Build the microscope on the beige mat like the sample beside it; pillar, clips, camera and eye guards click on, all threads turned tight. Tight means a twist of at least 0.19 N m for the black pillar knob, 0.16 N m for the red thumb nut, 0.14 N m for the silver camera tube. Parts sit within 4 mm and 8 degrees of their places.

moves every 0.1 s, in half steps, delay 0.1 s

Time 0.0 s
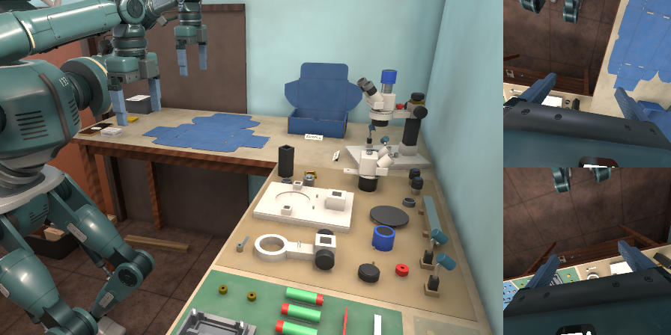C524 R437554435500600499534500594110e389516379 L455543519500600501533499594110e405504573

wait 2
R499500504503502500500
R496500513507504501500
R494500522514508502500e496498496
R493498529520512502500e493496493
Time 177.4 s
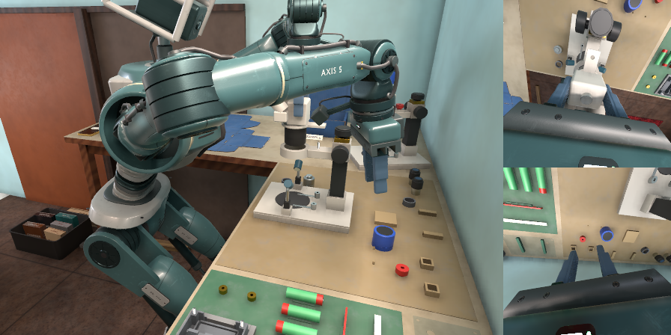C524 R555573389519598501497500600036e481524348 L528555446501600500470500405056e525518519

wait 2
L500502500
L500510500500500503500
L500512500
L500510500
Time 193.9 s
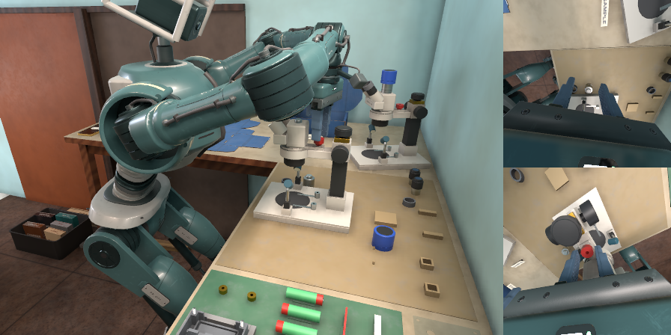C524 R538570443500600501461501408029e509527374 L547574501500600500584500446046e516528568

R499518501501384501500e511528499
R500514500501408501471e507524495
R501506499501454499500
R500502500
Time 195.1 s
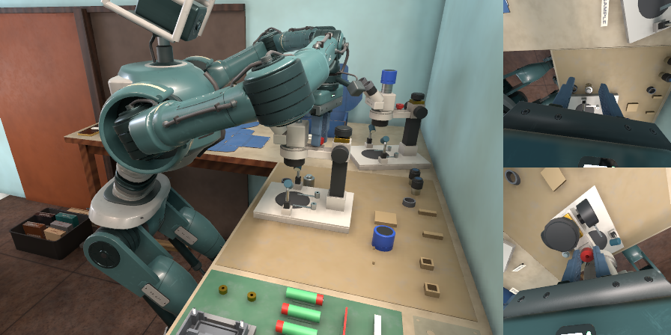C524 R538573443500600502423501436023e508526373 L547574501500600500584500446046e516528568

R500502500497618503500e490474505
R500502500497618503500
R500502500497618503500e491474508
R500502500497618503500
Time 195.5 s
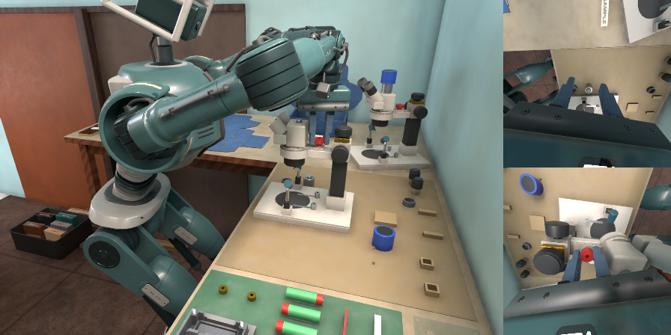C524 R538573443501600502402500519023e506521374 L547574501500600500584500446046e516528568

R500502500497618503500e489472509
R500500500499618501500
R501500499499616501500e486472509
R503500500499618501500
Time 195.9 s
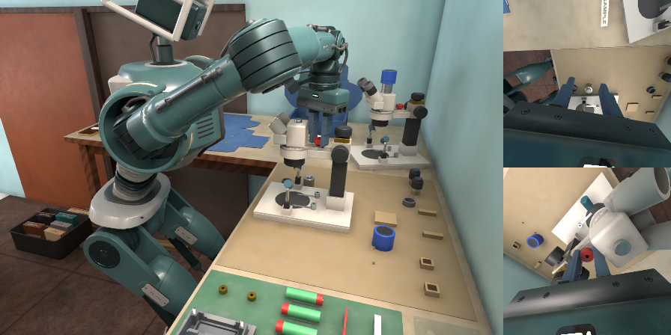C524 R538573443500600501442499582023e504516375 L547574501500600500584500446046e516528568

R503502500499618501500e484470512
R501502499499618501500
R501502499497618500500e483468517
R501502499497618500500
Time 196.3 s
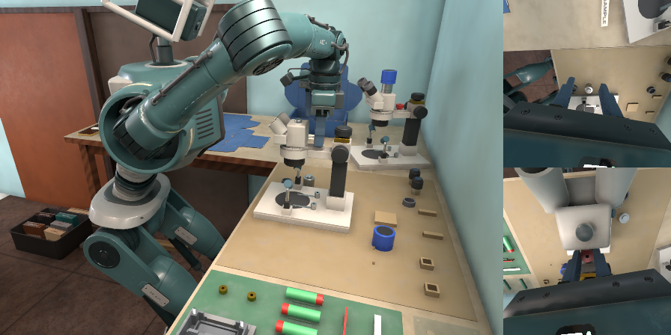C524 R538573444500600502537498593023e500508378 L547574501500600500584500446046e516529568

R501500499497618500500e482466524
R501500499496592502500
R501500499497544503500
R501500499499512501500
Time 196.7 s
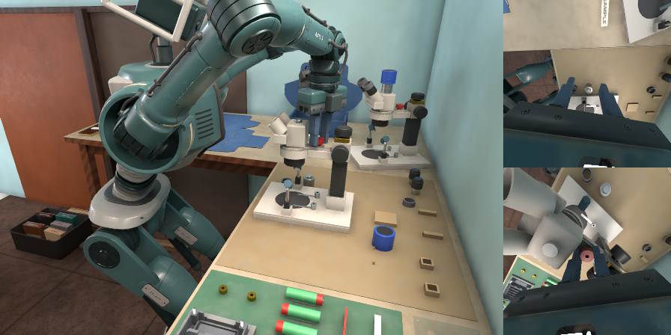C524 R538573444500600502585499553023e497503381 L547574501500600500584500446046e516529568

hold
hold
R501500499499498501510
R501500499499498501507
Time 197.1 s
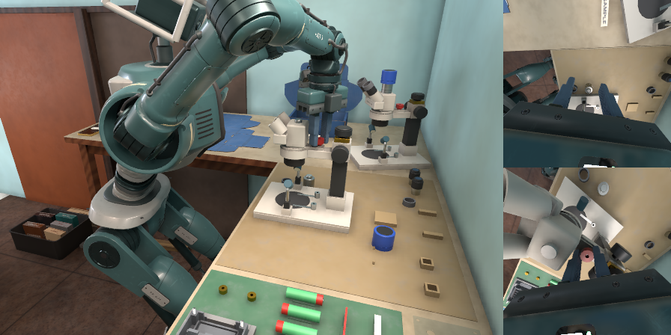C524 R538573444500600502585499552023e497503381 L547574501500600500584500446046e516529568

hold
hold
R500496500500474500500
R500490500500428500500e508514488
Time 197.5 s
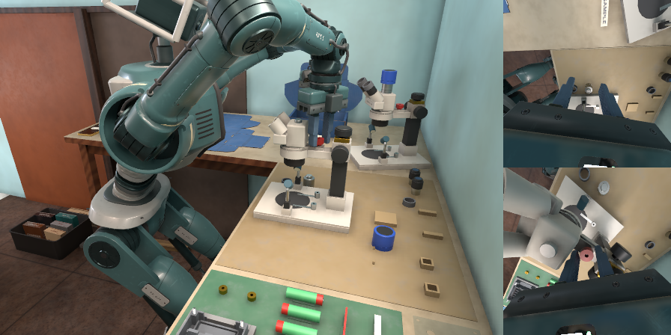C524 R538573443500600501581500558030e497504381 L547574501500600500584500446046e516529568

R500486500501396499500e512522484
R500484500501386499500e515526484
R501484499500384500500e516528485
R503484500501384501500e515526489
